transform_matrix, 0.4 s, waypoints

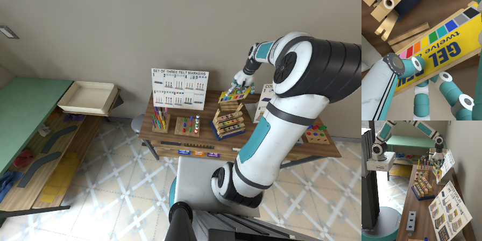R 600 -101 274, 4 1 -100, 94 33 4, 1, tips 0 -7 146, 89 -29 145, 6 7 147, -6 7 148, -91 -30 145. Base. Camera 10 193 844, 51 5 -86, 10 -99 0
matrix: -0.325 0.945 0.040 0.600 0.946 0.325 0.007 -0.101 -0.007 0.040 -0.999 0.274; gripper: 0.001; thumb: 0.000 -0.007 0.146; index: 0.089 -0.029 0.145; middle: 0.006 0.007 0.147; ring: -0.006 0.007 0.148; little: -0.091 -0.030 0.145
base: 0.000 0.000 0.000

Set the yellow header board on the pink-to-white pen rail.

matrix: -0.391 0.919 0.043 0.540 0.920 0.391 0.014 -0.086 -0.004 0.045 -0.999 0.302; gripper: 0.000; thumb: 0.000 0.007 0.136; index: 0.089 -0.029 0.146; middle: -0.004 -0.006 0.136; ring: 0.005 -0.007 0.137
